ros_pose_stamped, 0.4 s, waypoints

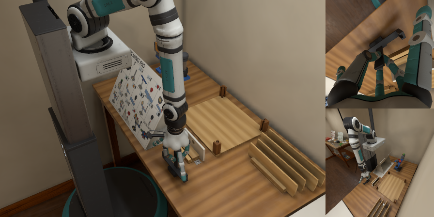R 202 -353 80, 0 0 -100, 100 3 0, 2, tips 0 -7 146, 104 -34 137, 6 8 147, -6 8 146, -105 -34 136. Base. Camera -225 -1072 1024, 36 68 -64, 87 -49 -4
pose: {position: {x: 0.2019, y: -0.3534, z: 0.0797}, orientation: {x: -0.695, y: -0.719, z: 0.001, w: 0.001}}
gripper: {position: 0.0022}
thumb: {thumb_x: 0.0000, thumb_y: -0.0070, thumb_z: 0.1461}
index: {index_x: 0.1040, index_y: -0.0338, index_z: 0.1369}
middle: {middle_x: 0.0057, middle_y: 0.0083, middle_z: 0.1465}
ring: {ring_x: -0.0058, ring_y: 0.0085, ring_z: 0.1461}
little: {little_x: -0.1049, little_y: -0.0339, little_z: 0.1358}
base: {forward: 0.0000, left: 0.0000, turn_left: 0.000}

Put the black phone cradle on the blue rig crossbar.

pose: {position: {x: 0.2176, y: -0.3500, z: 0.1784}, orientation: {x: -0.735, y: -0.677, z: 0.009, w: -0.032}}
gripper: {position: 0.0218}
thumb: {thumb_x: 0.0000, thumb_y: 0.0220, thumb_z: 0.1231}
index: {index_x: 0.1000, index_y: -0.0328, index_z: 0.1399}
middle: {middle_x: -0.0105, middle_y: -0.0144, middle_z: 0.1261}
ring: {ring_x: 0.0096, ring_y: -0.0132, ring_z: 0.1260}
little: {little_x: -0.0923, little_y: -0.0300, little_z: 0.1438}
base: {forward: 0.0001, left: -0.0001, turn_left: 0.000}
